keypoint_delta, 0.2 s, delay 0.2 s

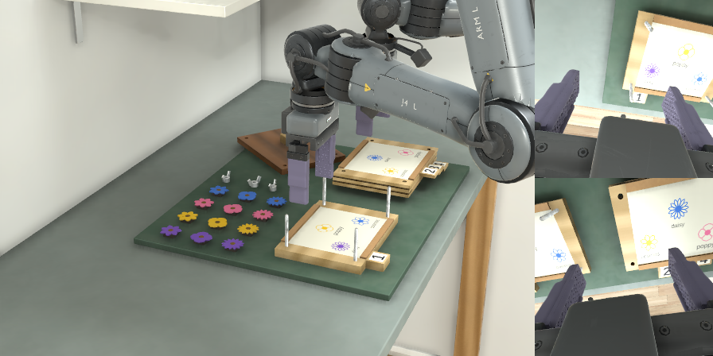R 190 572 1523, 0 100 0, 42 0 91, 94. L 65 572 1250, 0 100 0, 42 0 91, 94. Base. Camera 737, 0 41 91, 100 1 0

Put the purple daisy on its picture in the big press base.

L500500500 B489476498
